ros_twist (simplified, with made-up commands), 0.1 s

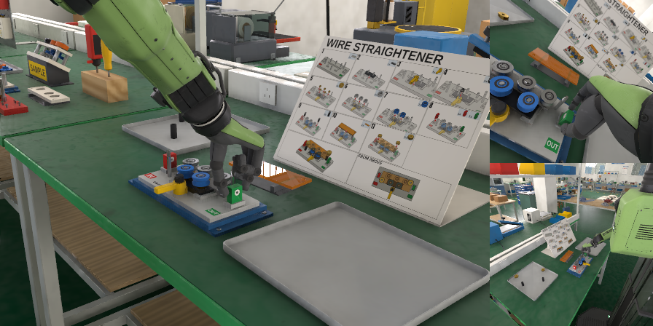R 263 -404 58, 0 0 -100, 95 -31 0, 17, tips 16 24 124, 16 69 126, 6 44 66, -10 41 59. Base. Camera -451 -875 423, 79 50 -35, 54 -84 1

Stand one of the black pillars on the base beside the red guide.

twist: {linear: {x: 0.014, y: 0.012, z: 0.130}, angular: {x: 0.03, y: 0.12, z: 0.00}}
gripper: {position: 0.017}
thumb: {thumb_x: 0.000, thumb_y: 0.000, thumb_z: 0.000}
index: {index_x: 0.000, index_y: 0.000, index_z: 0.000}
middle: {middle_x: 0.000, middle_y: -0.010, middle_z: 0.016}
ring: {ring_x: 0.000, ring_y: 0.010, ring_z: 0.024}
cmd_vel: {linear: {x: 0.000, y: 0.000}, angular: {z: 0.00}}
